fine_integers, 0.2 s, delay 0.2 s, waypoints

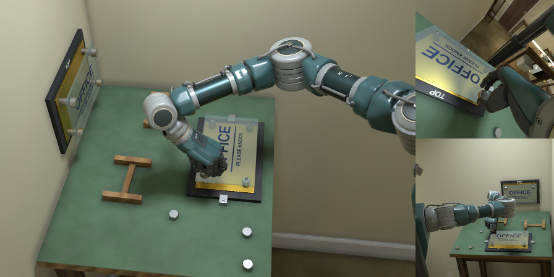R 418 -416 910, 0 1 -100, -93 38 0, 26, tips 15 26 125, 23 68 126, 7 67 125, -10 40 65, -22 39 59. Base. Camera 597 399 1919, -15 -67 -73, -98 21 1
41777,-41554,91011,-17494,25983,111,2647,1495,2596,12473,2323,6760,12567,688,6724,12522,-995,4013,6548,-2163,3912,5928,0,0,0

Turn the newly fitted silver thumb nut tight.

41544,-41684,90850,-19775,24377,41,2552,1431,2732,12374,2400,6720,12539,596,6662,12523,-1027,3924,6460,-2071,3937,5892,67,-74,5
